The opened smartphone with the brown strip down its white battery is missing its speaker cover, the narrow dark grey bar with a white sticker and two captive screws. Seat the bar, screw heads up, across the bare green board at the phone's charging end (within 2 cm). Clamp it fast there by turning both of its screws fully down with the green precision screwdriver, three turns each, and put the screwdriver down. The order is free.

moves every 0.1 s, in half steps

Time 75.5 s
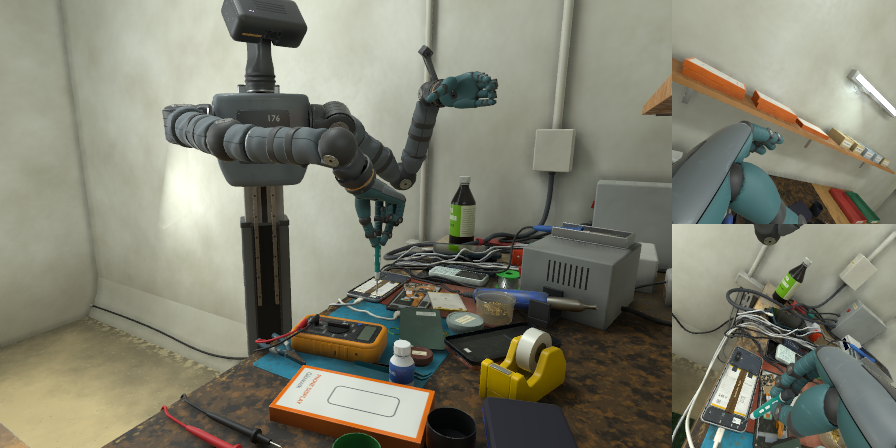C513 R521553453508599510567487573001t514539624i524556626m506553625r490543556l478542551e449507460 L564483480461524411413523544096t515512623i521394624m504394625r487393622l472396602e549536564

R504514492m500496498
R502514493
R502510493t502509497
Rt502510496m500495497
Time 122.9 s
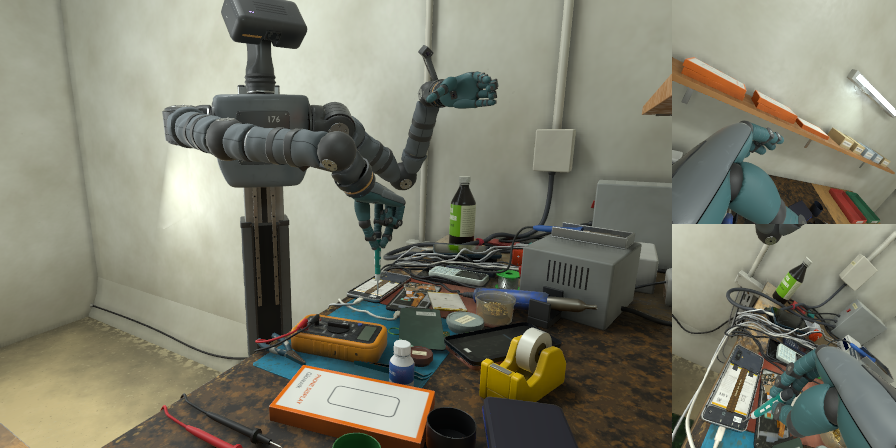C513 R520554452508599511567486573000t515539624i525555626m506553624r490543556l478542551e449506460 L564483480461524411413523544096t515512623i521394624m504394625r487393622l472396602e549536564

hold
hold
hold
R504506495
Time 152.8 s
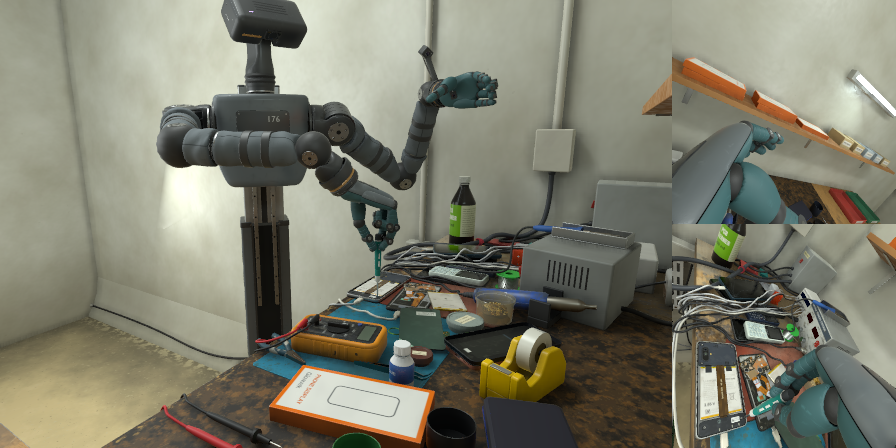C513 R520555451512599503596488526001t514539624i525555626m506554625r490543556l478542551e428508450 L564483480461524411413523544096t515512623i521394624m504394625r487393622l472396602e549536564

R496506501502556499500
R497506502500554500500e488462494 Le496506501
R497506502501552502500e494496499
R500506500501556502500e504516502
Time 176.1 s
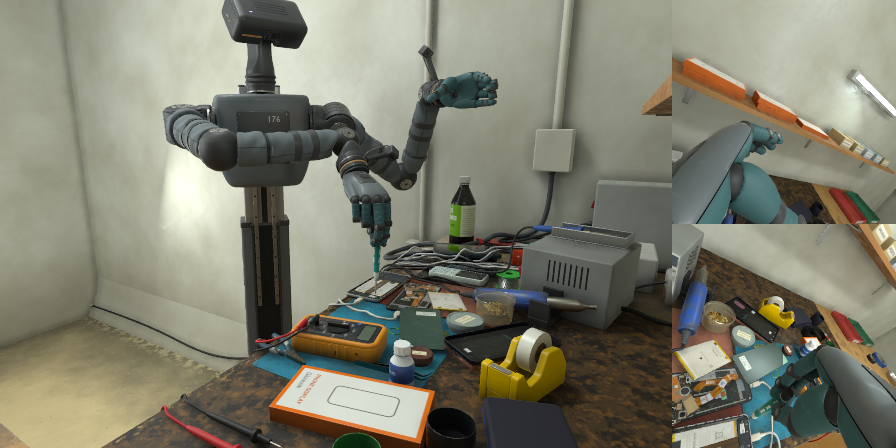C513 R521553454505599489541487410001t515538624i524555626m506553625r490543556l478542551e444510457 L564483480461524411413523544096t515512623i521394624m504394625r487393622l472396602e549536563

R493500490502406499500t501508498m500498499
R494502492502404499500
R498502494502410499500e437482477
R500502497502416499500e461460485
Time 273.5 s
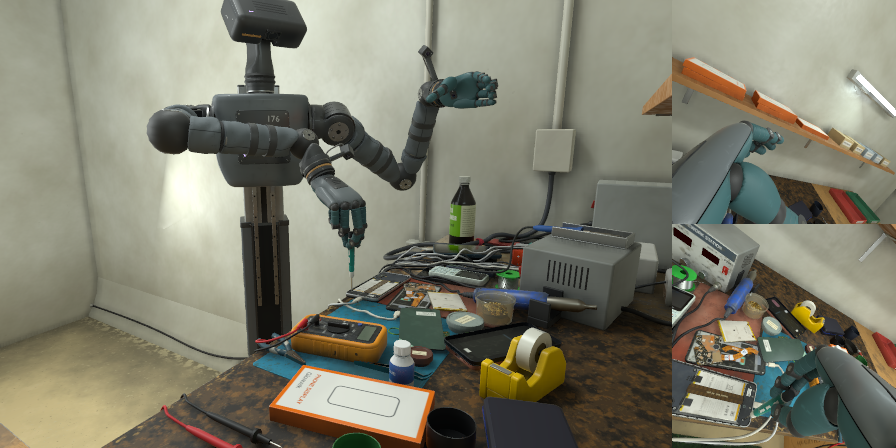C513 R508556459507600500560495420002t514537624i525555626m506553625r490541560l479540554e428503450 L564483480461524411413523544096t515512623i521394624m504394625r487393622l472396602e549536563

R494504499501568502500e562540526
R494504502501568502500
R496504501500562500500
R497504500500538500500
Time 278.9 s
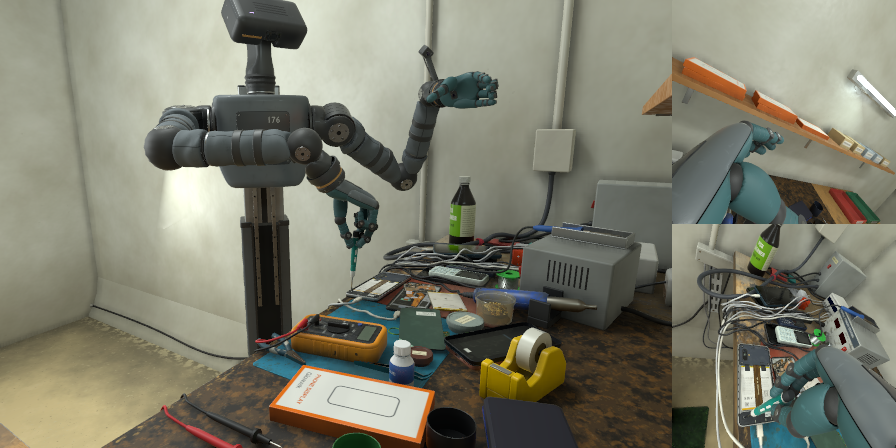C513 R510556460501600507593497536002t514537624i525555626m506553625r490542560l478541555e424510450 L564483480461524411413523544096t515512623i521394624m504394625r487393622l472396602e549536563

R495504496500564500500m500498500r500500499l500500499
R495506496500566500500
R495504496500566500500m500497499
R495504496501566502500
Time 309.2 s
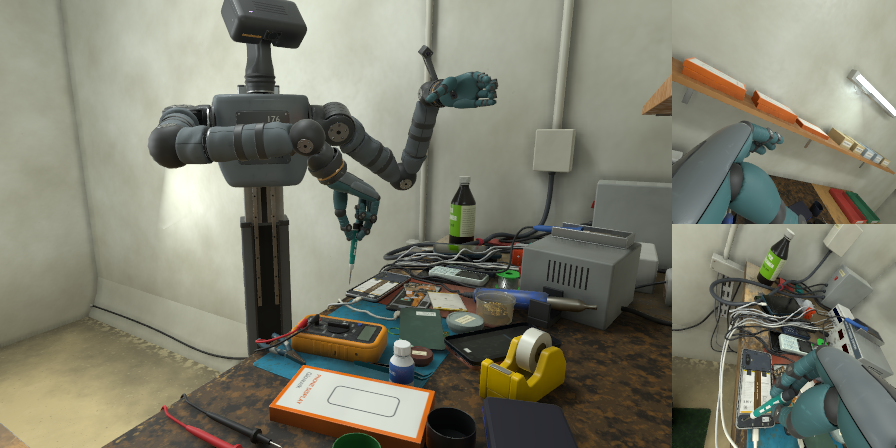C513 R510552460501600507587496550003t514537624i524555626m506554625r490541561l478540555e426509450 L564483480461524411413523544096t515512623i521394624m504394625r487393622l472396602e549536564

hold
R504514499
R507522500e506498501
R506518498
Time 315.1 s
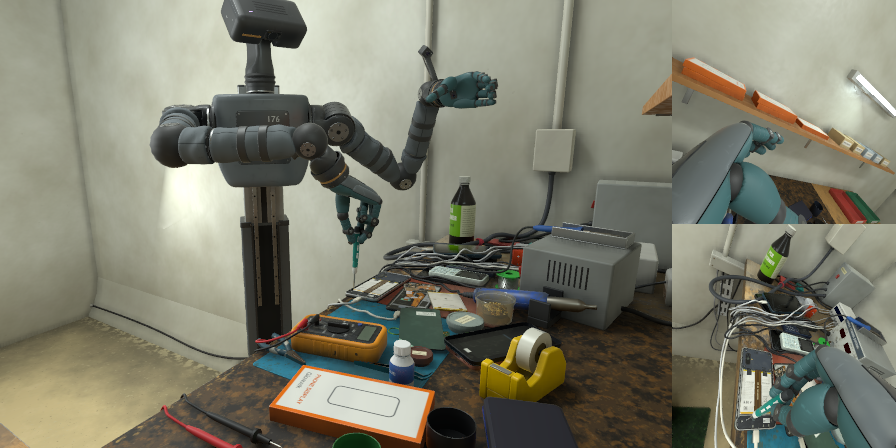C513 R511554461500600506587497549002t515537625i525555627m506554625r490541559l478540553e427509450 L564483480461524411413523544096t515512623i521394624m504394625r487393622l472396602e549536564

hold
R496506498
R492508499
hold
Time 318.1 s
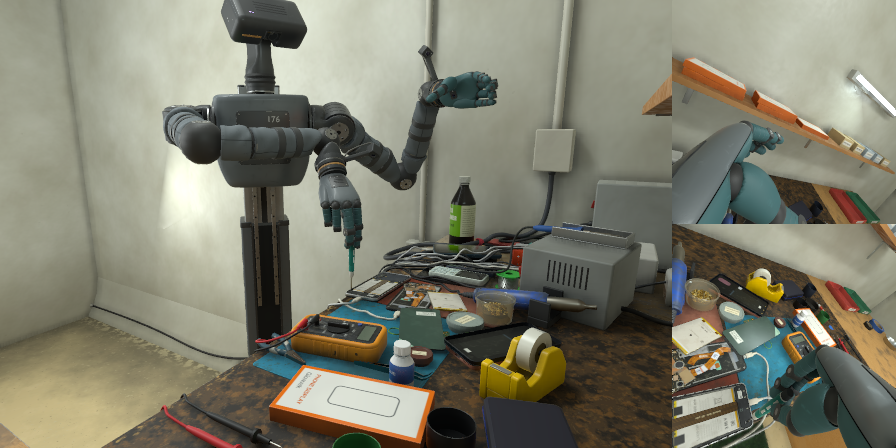C513 R508556460506600497516496401002t515537625i525555627m506553625r490541559l478540553e440508455 L564483480461524411413523544096t515512623i521394624m504394625r487393622l472396602e549536563

R499504498
hold
Rt500506498i498496498
hold
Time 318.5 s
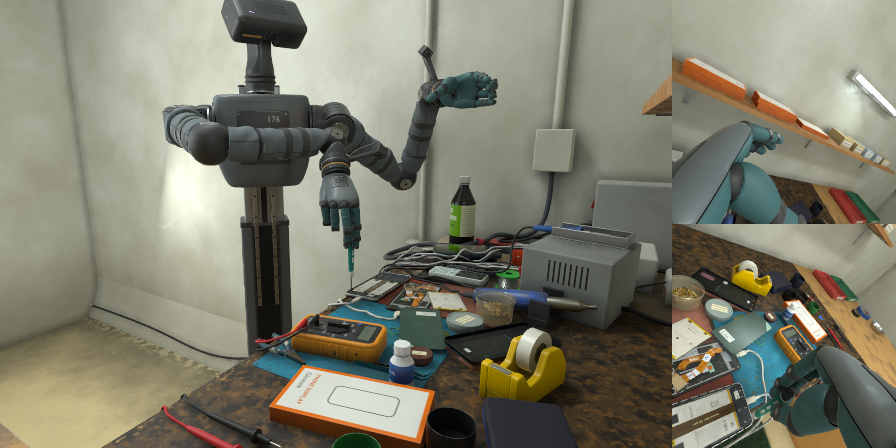C513 R508556460505600497510497401002t515537625i525555626m506553625r490541559l478540553e442508456 L564483480461524411413523544096t515512623i521394624m504394625r487393622l472396602e549536563

R499496498
R499488498500494500500t500505498
R502490496500464500500t500504499i499496499m500499500l500500501
R502496493502430499500r500500501
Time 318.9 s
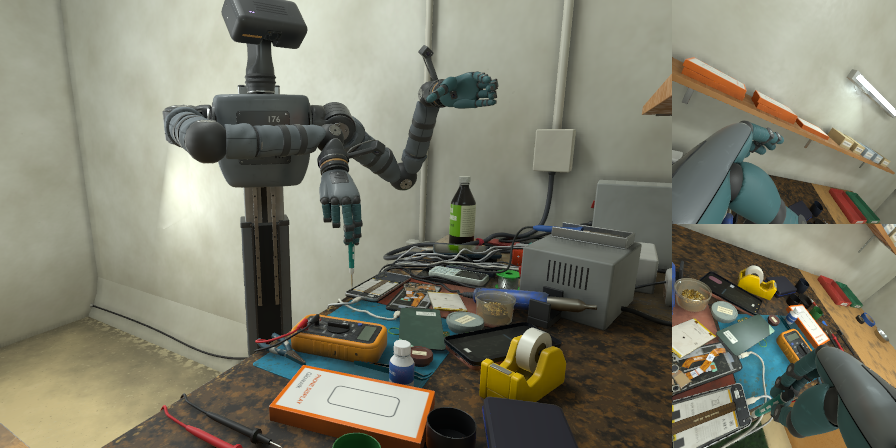C513 R508554460505600498521497402003t514537624i524555626m506554625r490541559l478540553e439507454 L564483480461524411413523544096t515512623i521394624m504394625r487393622l472396602e549536563

R502500493502414499500e429480469
R502502496502412499500t500505498m500498499l501500501
R504502499500412500500t501506498i499496498
R506502501500412500500l501500500
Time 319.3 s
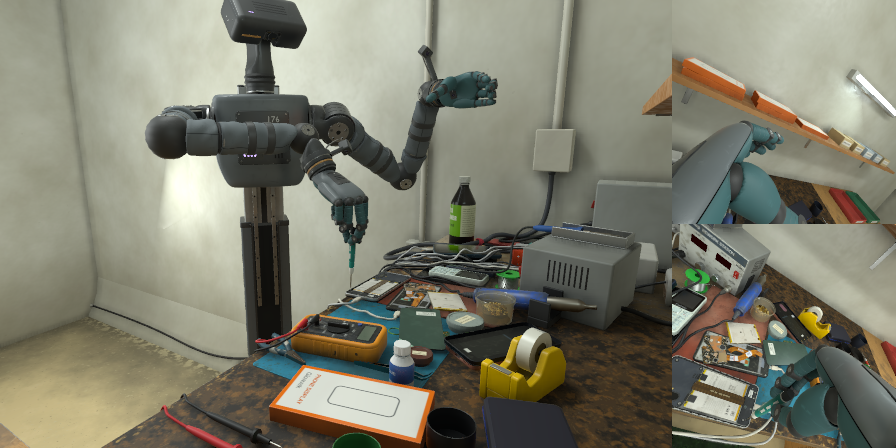C513 R509554460505600502576498435003t514537624i524555626m506553625r490541560l479540555e424505449 L563483480461524411413523544096t515512623i521394624m504394625r487393622l472396602e549536563

R503502500502416499500r500500499e458488492
R502504499502422499500l500500499e476480495
R502502499500426500500t500506498
R502502499499428498500
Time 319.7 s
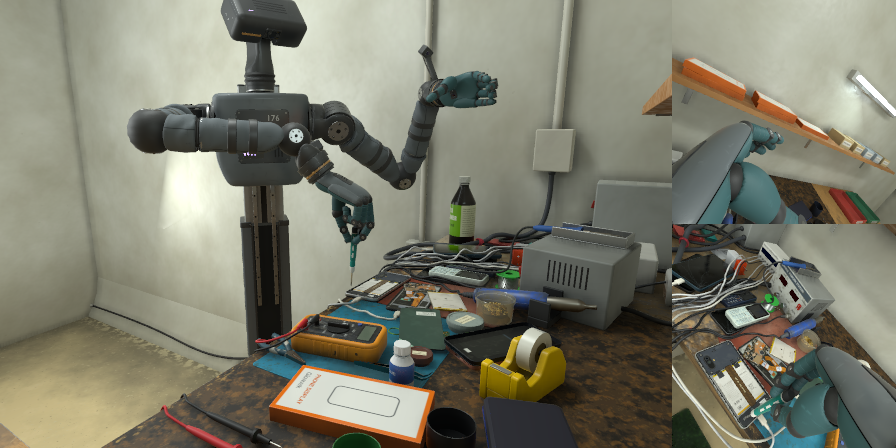C513 R509553460503600505599498489002t515537624i525555626m506553625r490541559l478540554e418502448 L564483480461524411413523544096t515512623i521394624m504394625r487393622l472396602e549535564

R502504499500428497500
R502504499502426499500
R501504502500426500500
R501502502500450497500
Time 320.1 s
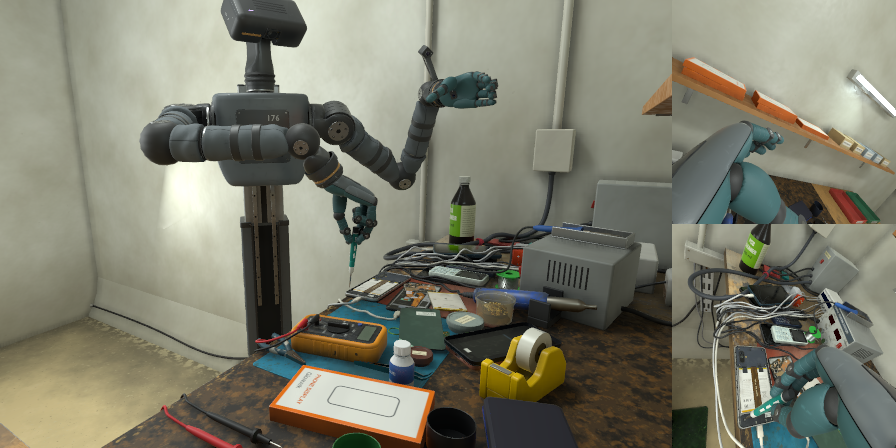C513 R510554461500600507591497542002t515537624i525555626m506553625r490541559l478540554e424508449 L564483480461524411413523544096t515512623i521394624m504394625r487393622l472396602e549536564

hold
Rt500505499
Rt500504499i499497499
Rr500500501l501500501
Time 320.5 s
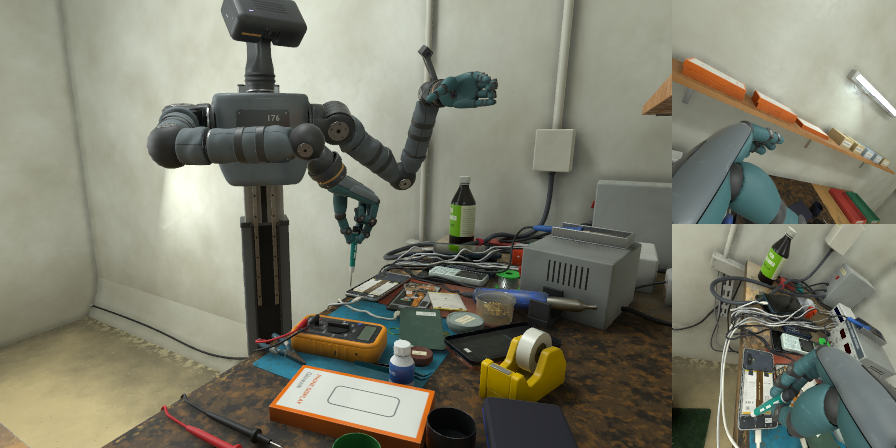C513 R510554461501600507587496549003t515537624i525555626m506553625r490541559l478540554e426509450 L564483480461524411413523544096t515512623i521394624m504394625r487393622l472396602e549536564

R501506492498500501500
R502508489
R501508492
hold
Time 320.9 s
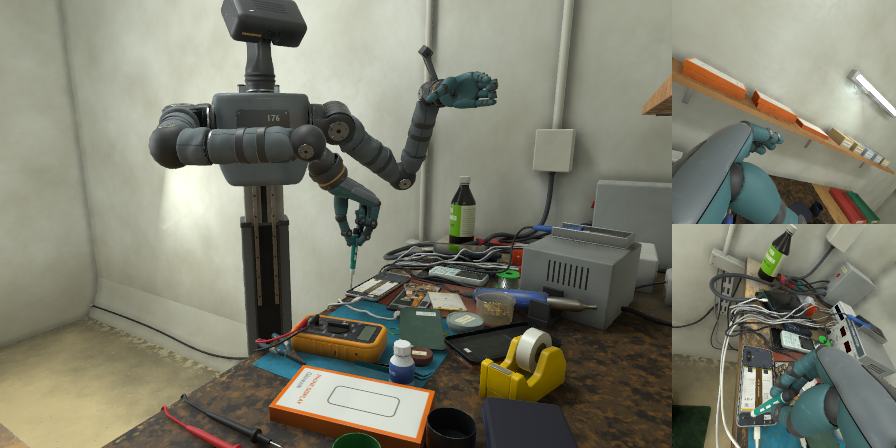C513 R510555460500600506587497549003t515537624i525555626m506553625r490541560l479540555e426509450 L564483480461524411413523544096t515512623i521394624m504394625r487393622l472396602e549536564

hold
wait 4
R500500497
hold
hold
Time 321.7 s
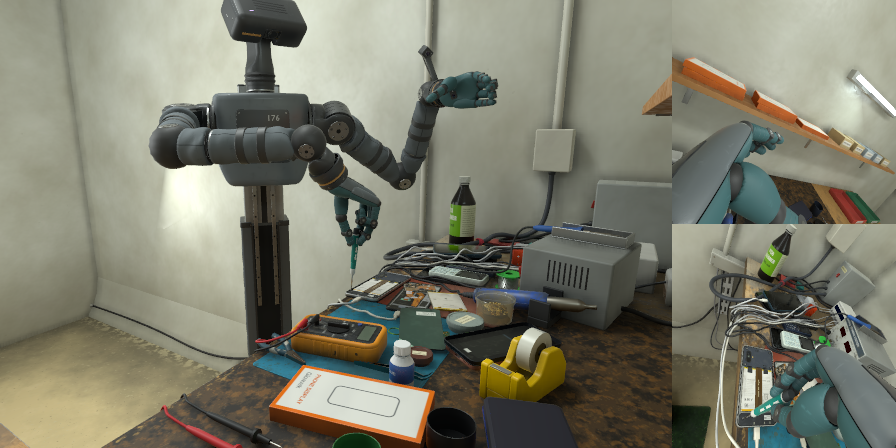C513 R510554460500600506587497549003t515537624i525555626m506553625r490541560l479540555e426509450 L564483480461524411413523544096t515512623i521394624m504394625r487393622l472396602e549536564

hold
R500506497
R499508498
R498510497
R499508496
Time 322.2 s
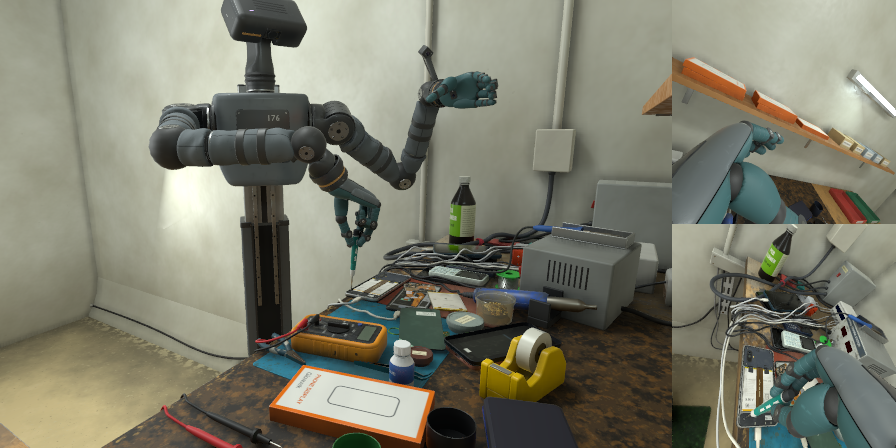C513 R510555460500600506587497549003t515537624i525555626m506553625r490541560l479540555e426509450 L564483480461524411413523544096t515512623i521394624m504394625r487393622l472396602e549536564

hold
R500504497
hold
hold
R499498496
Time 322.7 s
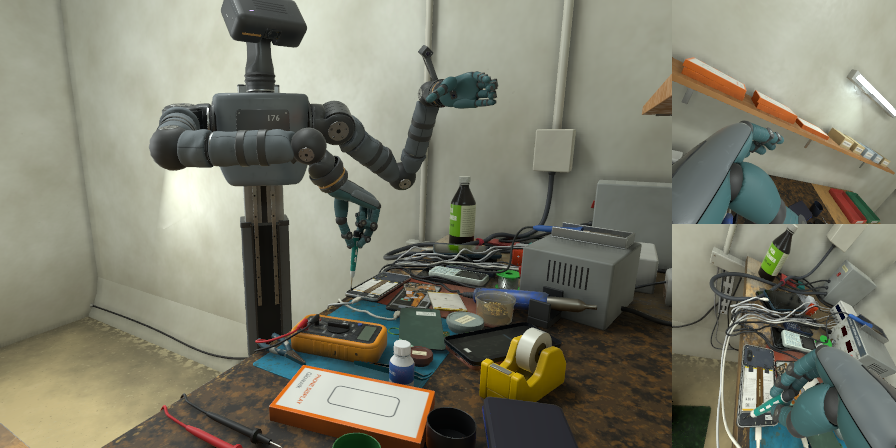C513 R510556460500600506587497549003t515537624i525555626m506553625r490541560l479540555e426510450 L564483480461524411413523544096t515512623i521394624m504394625r487393622l472396602e549536564

R499494496
R500492497
R500494497
hold
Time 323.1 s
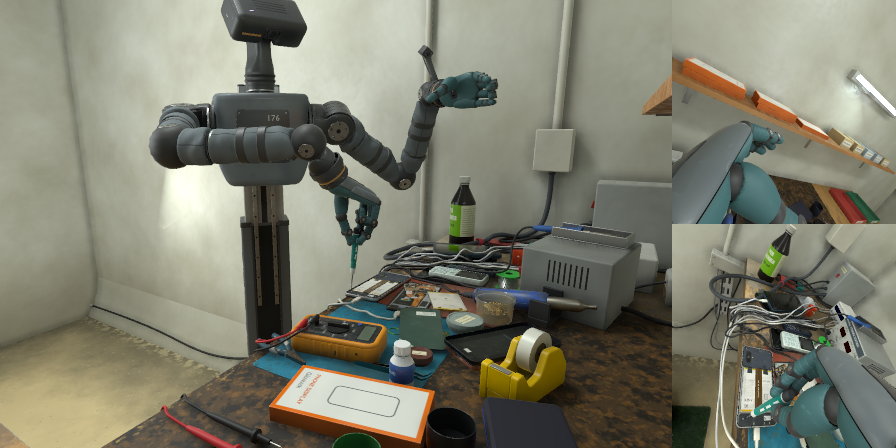C513 R510554460500600506587497549003t515537624i525555626m506553625r490541560l479540555e426509450 L564483480461524411413523544096t515512623i521394624m504394625r487393622l472396602e549536564

R499500496
hold
hold
R499506498
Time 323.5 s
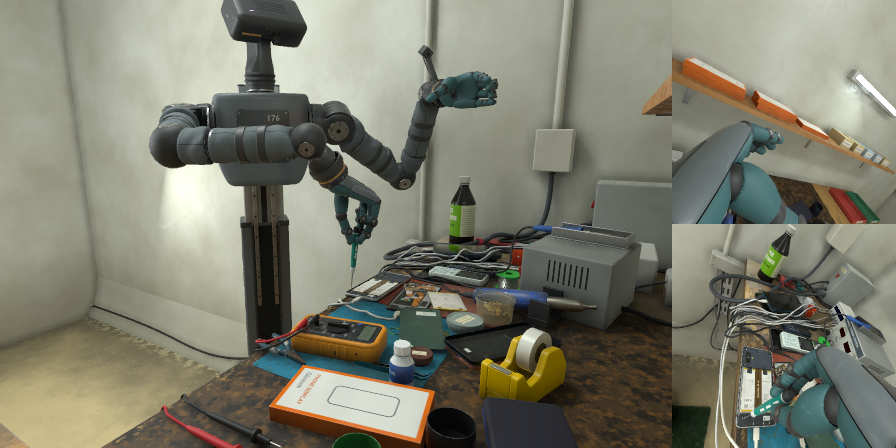C513 R510554460500600506587497549003t515537624i525555626m506553625r490541560l479540555e426509450 L564483480461524411413523544096t515512623i521394624m504394625r487393622l472396602e549536564

R499508498
hold
R499504496
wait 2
R500506497
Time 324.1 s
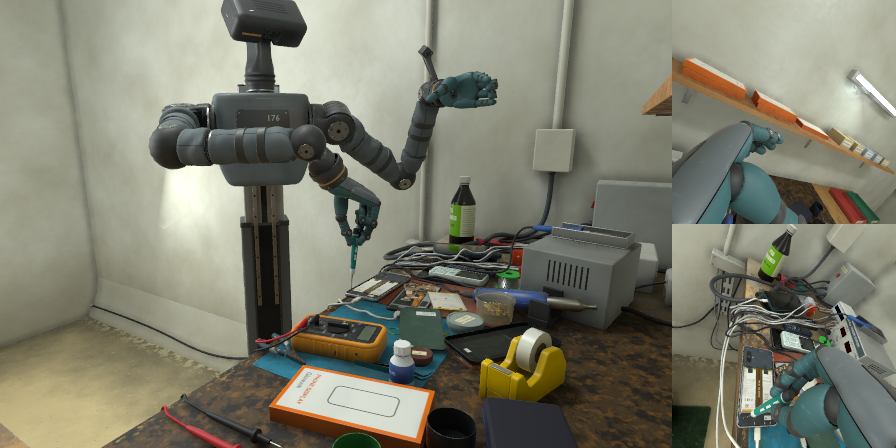C513 R510554460500600506587497549003t515537624i525555626m506553625r490541560l479540555e426509450 L564483480461524411413523544096t515512623i521394624m504394625r487393622l472396602e549536564

R500508497
R500508497
R500508497
hold
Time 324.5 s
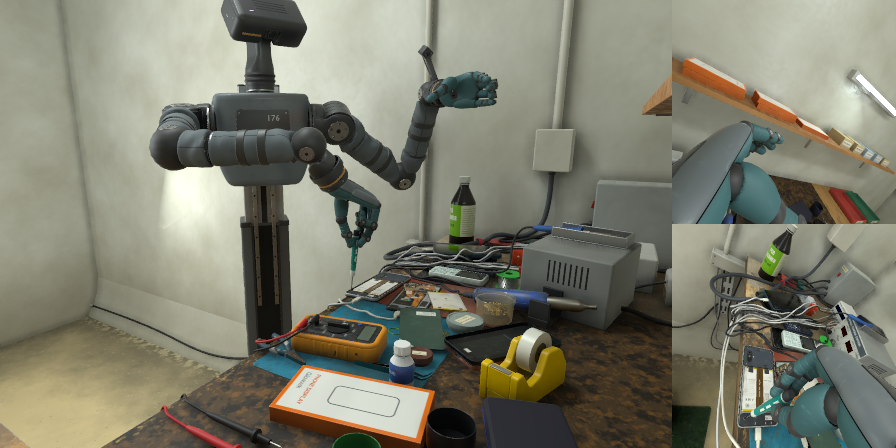C513 R510556461500600506587497549003t515537624i525555626m506553625r490541560l479540555e426510450 L564483480461524411413523544096t515512623i521394624m504394625r487393622l472396602e549536564

hold
R498504494500528500500
R497504492500556500500e462472486
R494504492500564500500e465460487
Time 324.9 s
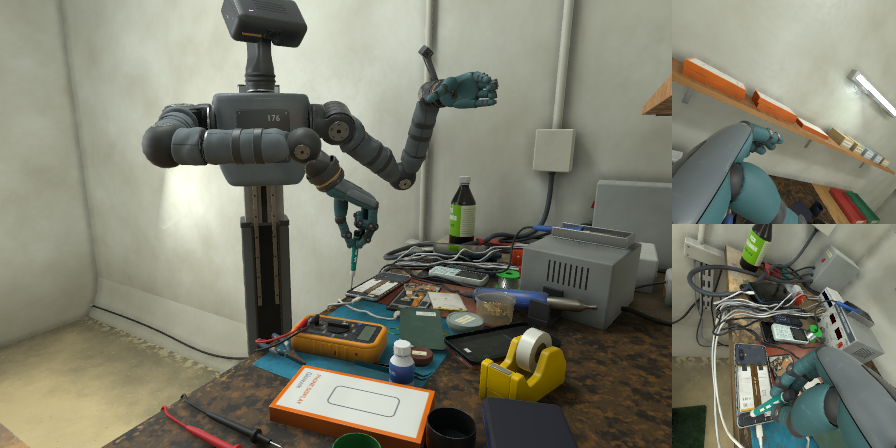C513 R510556460501600506595497530003t514537624i525555626m506553625r490541560l479540555e422508449 L564483480461524411413523544096t515512623i521394624m504394625r487393622l472396602e549536564

R495504494502564499500t501505498m500497498
R496504495502566499500t501506498
R495504496501566502500r500500499l500500499
R495504496501566502500
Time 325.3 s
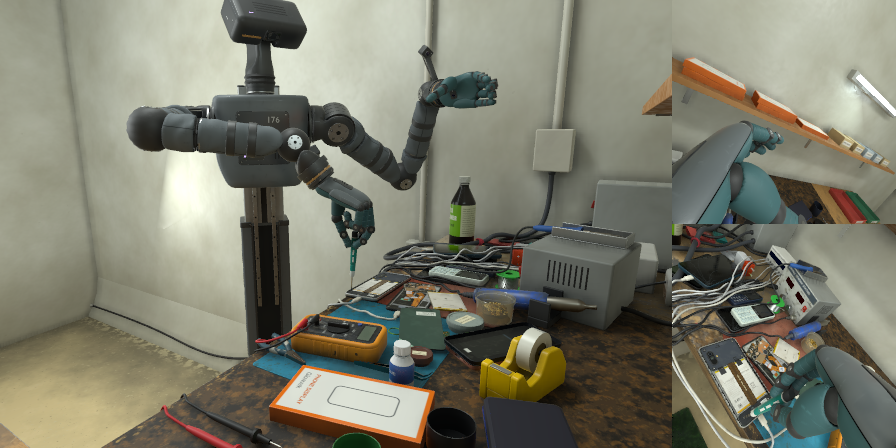C513 R509556460504600504598497483002t515537624i525555626m506553624r490541560l479540554e418501448 L564483480461524411413523544096t515512623i521394624m504394625r487393622l472396602e549536563

R496504495502568499500
R496502495500568497500
R495502496500568500500
R496502498500568500500
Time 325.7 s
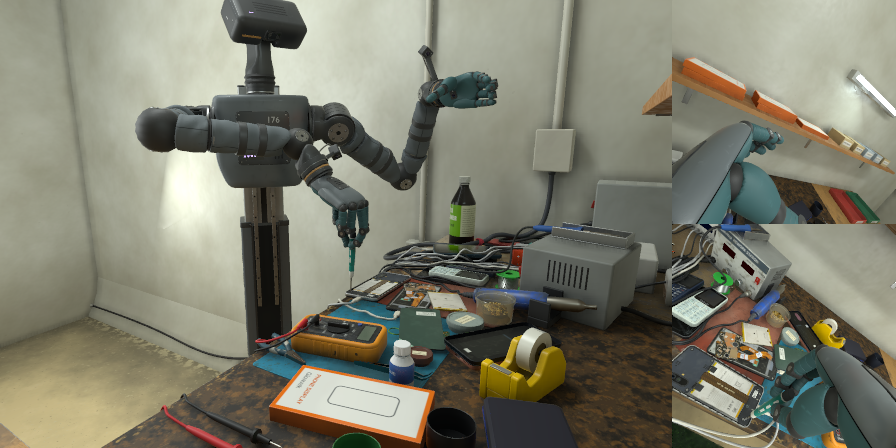C513 R508556459506600502578497437002t515537624i525556626m506553624r490541559l479540554e423502448 L564483480461524411413523544096t515512623i521394624m504394625r487393622l472396602e549536563

R496502498500566500500
R494502499500566500500e553522517
R494502499500566500500
R496504501500566500500
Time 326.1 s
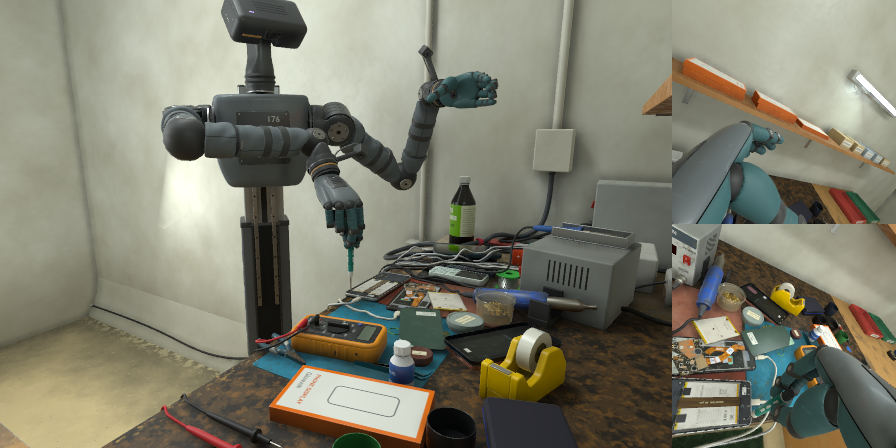C513 R507556460507600499538496408002t515537624i525556626m506553624r490541559l479540554e434506452 L564483480461524411413523544096t515512623i521394624m504394625r487393622l472396602e549536563

R496504501500562500500
R496502501501538502500t499506498
Rt499505499m500498499
Rl500500501
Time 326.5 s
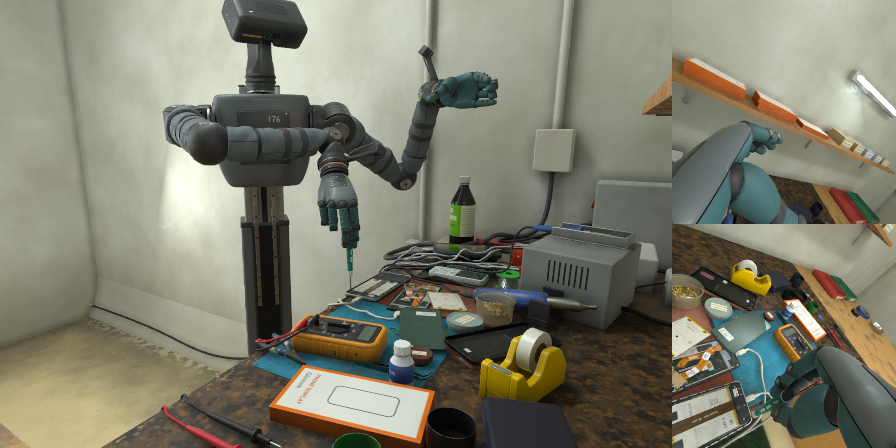C513 R507556460505600497509497401003t515537624i525556626m506553624r490541559l479540554e441508455 L564483480461524411413523544096t515512623i521394624m504394625r487393622l472396602e549536563

Rr500500501
R500504497
hold
R499502498
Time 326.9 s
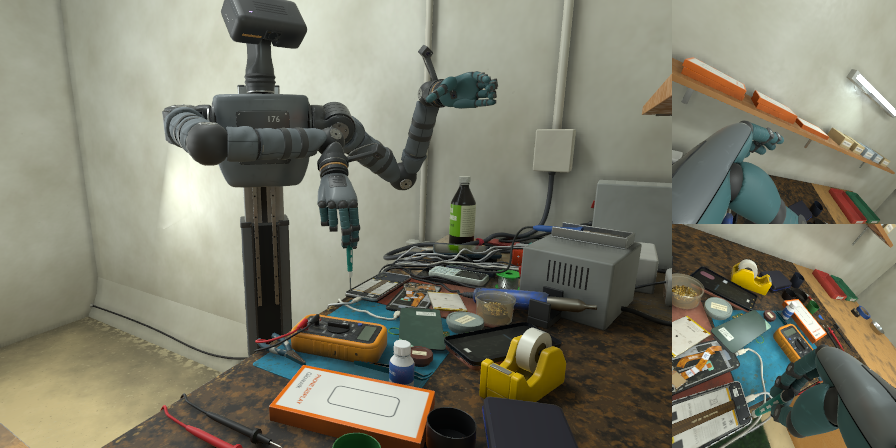C513 R507556460505600497510497401003t515537624i525556626m506553625r490541560l478540555e441508456 L564483480461524411413523544096t515512623i521394624m504394625r487393622l472396602e549536563

R499494498
R499488496500494500500
R500490493500464500500
R501498492502430499500
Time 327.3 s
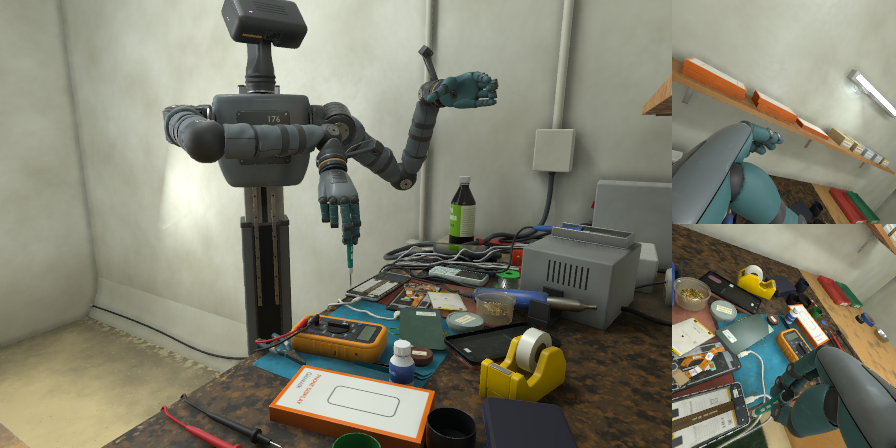C513 R507554460505600498521497402003t515537624i525556626m506553625r490541560l478540555e438507454 L564483480461524411413523544096t515512623i521394624m504394625r487393622l472396602e549536563

R501502492502414499500
R502502493500412500500e432484477
R506502495500412500500t500506498
R508502497502414499500
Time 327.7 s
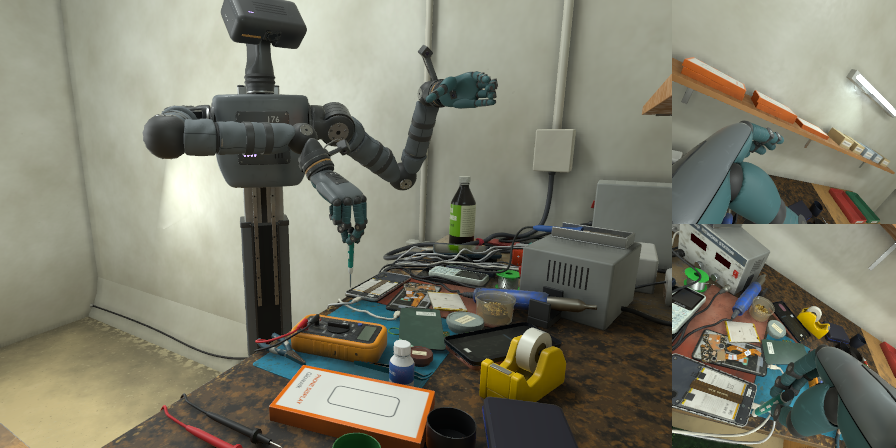C513 R508554459505600502576497435003t515537624i525556626m506553625r490541560l478540555e423504449 L564483480461524411413523544096t515512623i521394624m504394625r487393622l472396602e549536563

R506502498502418499500i499496499m500497499r500500499l501500499
R503502498500424500500t500506498e479480496
R505502496500428500500
R506502498502428499500
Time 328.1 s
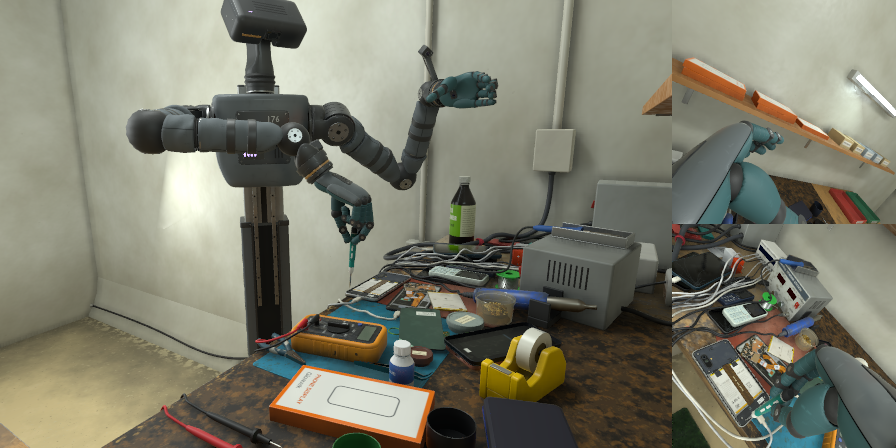C513 R509553459503600505599498488002t515537624i525556626m507553625r490541560l479540554e418502448 L564483480461524411413523544096t515512623i521394624m504394625r487393622l472396602e549536564

R504504499502428499500
R503504500499426498500
R504504502499426498500
R504502502500448497500
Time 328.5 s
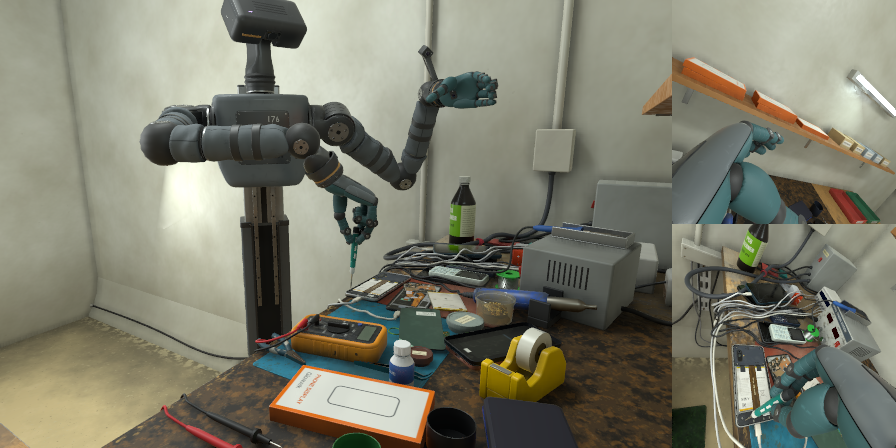C513 R510554460500600506591497541002t515537624i525555626m507553625r490541559l479540554e424508449 L564483480461524411413523544096t515512623i521394624m504394625r487393622l472396602e549536564

R500502500502478499500
Rt500505499i499497499
hold
Rl500500501
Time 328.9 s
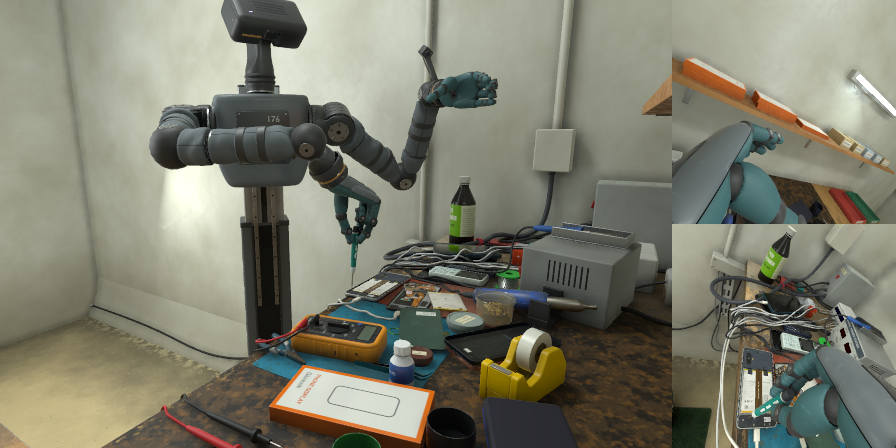C513 R510554461500600507587496549003t515537624i525556626m507553625r490541559l479540554e426509450 L564483480461524411413523544096t515512623i521394624m504394625r487393622l472396602e549536564

Rm500498499r500500501
R501504494
hold
hold
R499502496
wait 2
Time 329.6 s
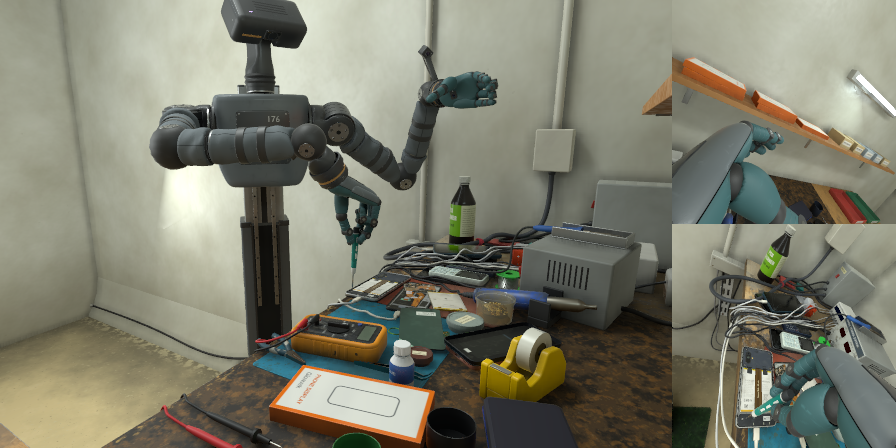C513 R510554460500600507587496549003t515537625i525556626m507553625r490541560l479540555e426509450 L564483480461524411413523544096t515512623i521394624m504394625r487393622l472396602e549536564

R498506497
R496508498
hold
R499504498
hold
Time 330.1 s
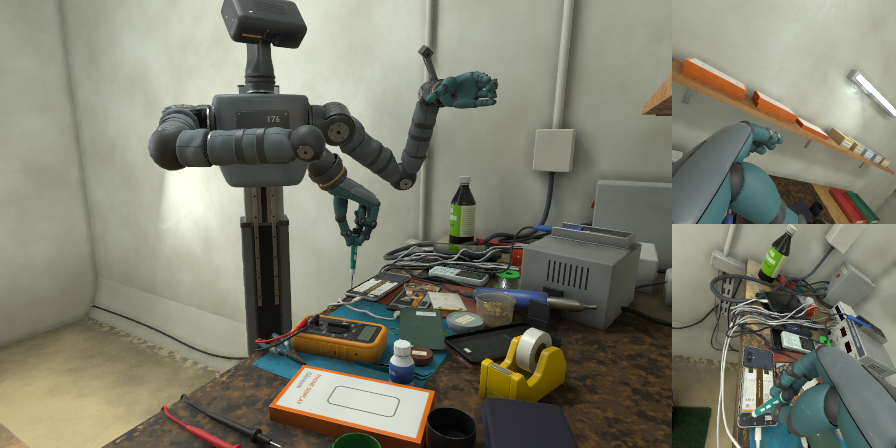C513 R510555461500600507587496549003t515537625i525556626m507553625r490541560l479540555e426510450 L564483480461524411413523544096t515512623i521394624m504394625r487393622l472396602e549536564

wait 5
R499502498
hold
hold
R499502496
hold
hold
R501502494
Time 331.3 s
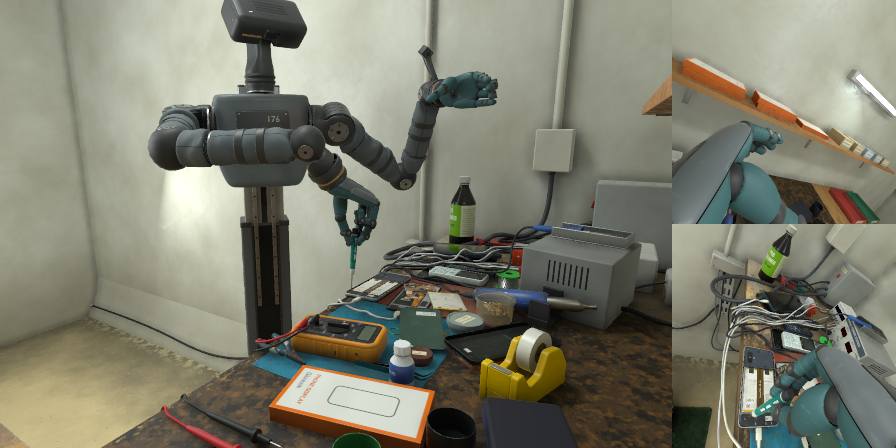C513 R510555461500600507587497549003t515537625i525556626m507553625r490541560l479540555e426510450 L564483480461524411413523544096t515512623i521394624m504394625r487393622l472396602e549536564

R501504494
R500508497
hold
R500508497
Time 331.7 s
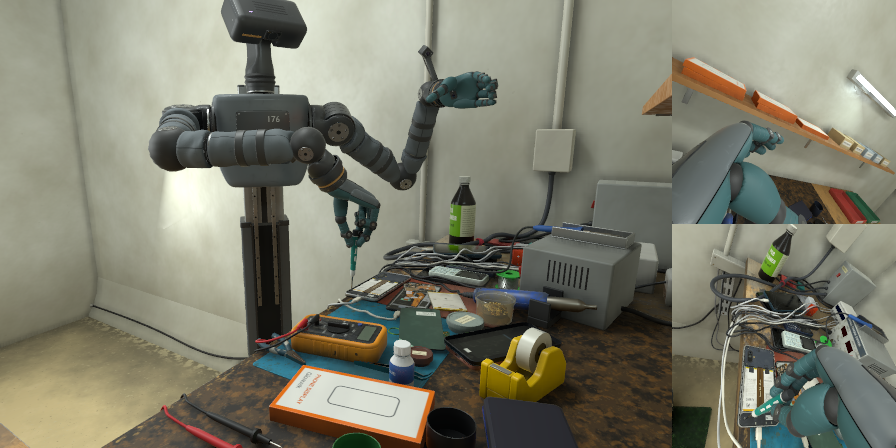C513 R510555461500600507587496549003t515537625i525556626m507553625r490541560l479540555e426510450 L564483480461524411413523544096t515512623i521394624m504394625r487393622l472396602e549536564

hold
hold
hold
R496504495498528501500e478482491
R495504494498556501500
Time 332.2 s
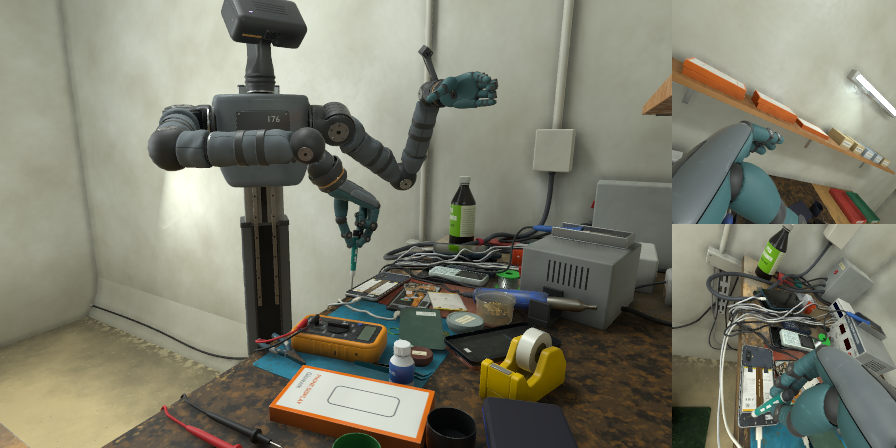C513 R510556460500600506591497542003t515537625i525556626m507553625r490541560l479540555e424509450 L564483480461524411413523544096t515512623i521394624m504394625r487393622l472396602e549536564

R494504495500564500500
R495504496502564499500t501506498
R496504495502566499500t501507498i499496499m499497499r499500499
R496506495500566500500l500500499
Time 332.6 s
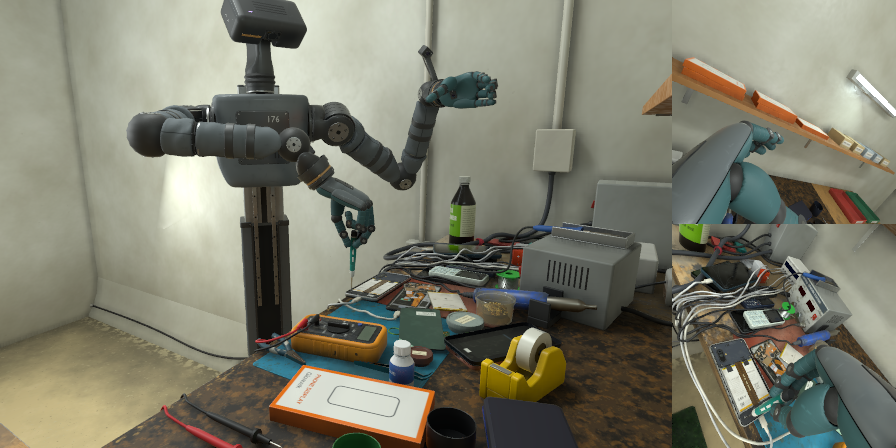C513 R509556460503600505600497495002t515537624i525556626m506553625r490541560l479540555e418503448 L564483480461524411413523544096t515512623i521394624m504394625r487393622l472396602e549536563

R495506496500566500500t501506498r500501499
R495504496500568500500
R496504495502568499500e528498504
R498504497502568499500
